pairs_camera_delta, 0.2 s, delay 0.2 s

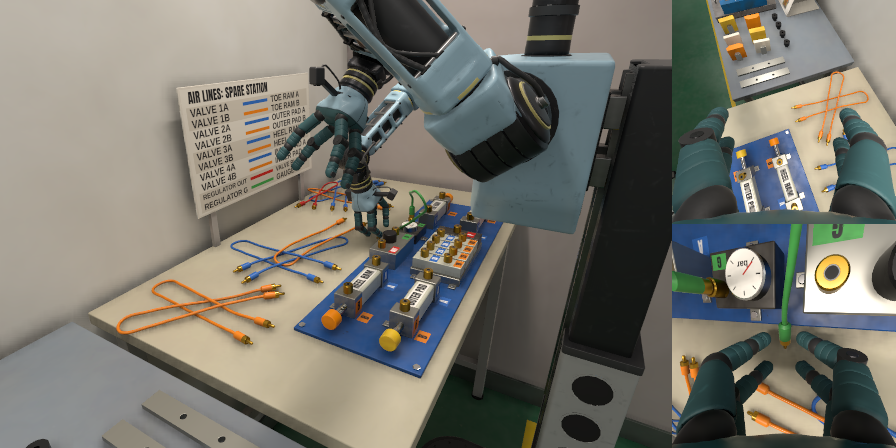R 109 9 1107, 33 76 56, -46 64 -61, 26, tips 18 -21 131, 19 21 131, -19 21 131, -19 -21 131. L -36 -93 662, -48 87 -6, -64 -30 71, 112, tips 19 66 131, 19 -66 131, -19 -66 131, -19 66 131. Base. Camera 495, -2 -92 -40

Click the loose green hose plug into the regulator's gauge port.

R: position x=+1 y=+5 z=+3 rotation rx=+0.0 ry=-1.3 rz=+0.4 thumb thumb_x=+0 thumb_y=+0 thumb_z=+0 index index_x=+0 index_y=+0 index_z=+0 middle middle_x=+0 middle_y=+0 middle_z=+0 ring ring_x=+0 ring_y=+0 ring_z=+0 | L: position x=+0 y=+0 z=+0 | base forward=+0 left=+0 turn_left=+0.0
